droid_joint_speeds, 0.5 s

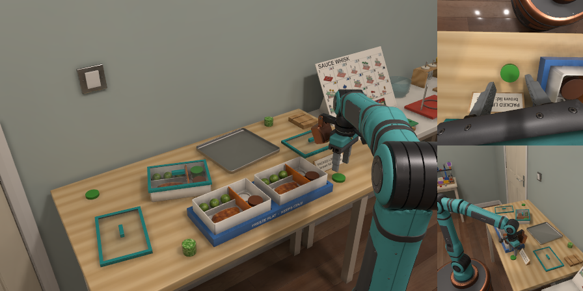R joints 37 -9 114 0 74 -51, 457 -303 64, 0 0 -100, -24 97 0, 56. Base. Camera -297 609 812, 74 -43 -51, -52 -85 -4

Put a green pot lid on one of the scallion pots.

[0.00, 0.01, 0.00, 0.00, 0.00, 0.01, 0.49, 0.000, 0.000, 0.000]
